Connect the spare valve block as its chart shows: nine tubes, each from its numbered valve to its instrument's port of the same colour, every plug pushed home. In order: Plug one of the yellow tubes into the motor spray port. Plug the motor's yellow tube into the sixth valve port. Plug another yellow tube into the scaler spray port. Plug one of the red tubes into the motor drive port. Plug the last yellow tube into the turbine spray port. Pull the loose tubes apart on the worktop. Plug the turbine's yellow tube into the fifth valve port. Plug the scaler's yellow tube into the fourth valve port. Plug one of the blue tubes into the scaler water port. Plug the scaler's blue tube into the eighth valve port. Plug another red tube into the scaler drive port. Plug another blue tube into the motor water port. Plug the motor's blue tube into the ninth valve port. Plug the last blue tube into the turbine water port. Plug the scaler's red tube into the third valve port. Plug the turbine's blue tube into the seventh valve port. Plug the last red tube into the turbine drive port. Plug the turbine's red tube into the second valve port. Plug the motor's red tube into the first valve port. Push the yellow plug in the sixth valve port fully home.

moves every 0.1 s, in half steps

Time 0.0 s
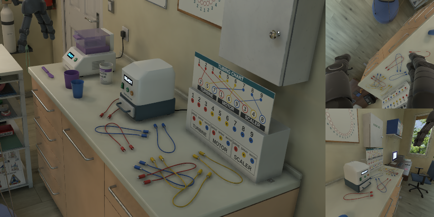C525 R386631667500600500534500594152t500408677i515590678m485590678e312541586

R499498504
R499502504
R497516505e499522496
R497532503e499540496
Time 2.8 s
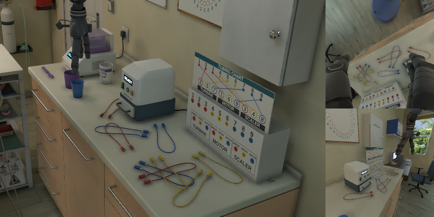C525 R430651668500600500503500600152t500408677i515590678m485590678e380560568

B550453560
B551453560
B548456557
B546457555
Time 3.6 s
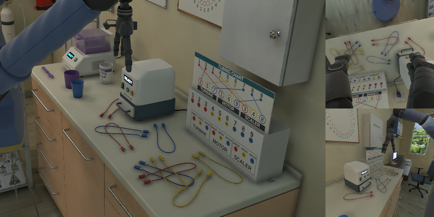C525 R471651682500600500472500596152t500408677i515590678m485590678e456560573

B522479526
B516484520
B509491512
hold
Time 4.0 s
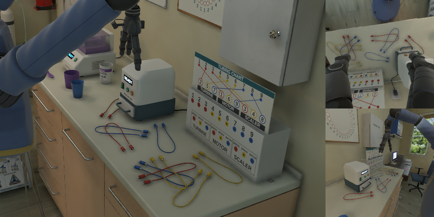C525 R477651686500600500467500594152t500408677i515590678m485590678e470560576

hold
hold
hold
hold
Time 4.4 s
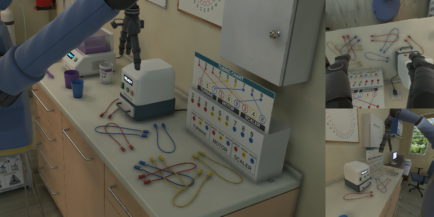C525 R476651686500600500467500594152t500408677i515590678m485590678e470560576

hold
hold
hold
hold
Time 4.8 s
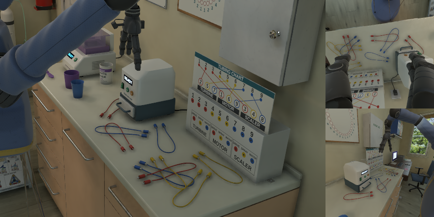C525 R477651686500600500467500594152t500408677i515590678m485590678e470560576

hold
hold
R504506499t500501500i500499500m500499500e498500494
R511516495500498500500t500510500i500490500m500490500e493496491
R522530488500496500500t500512500i500488500m500488500e486490487
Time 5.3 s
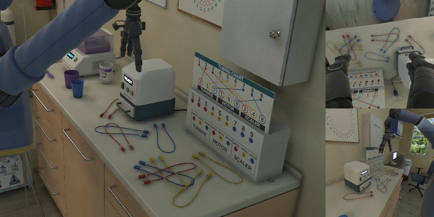C525 R478653685500600500466500594152t500411677i515587679m485587679e469559576

R535546482499494498500t500511499i500489499m500489499e479482485
R548560477501490498500t500508499i500490499m500490499e478482487
R557570474501490498500t500507500i500489500m500489500e498504484
R562576470501490498500t500506500i500488500m500488500e523532479
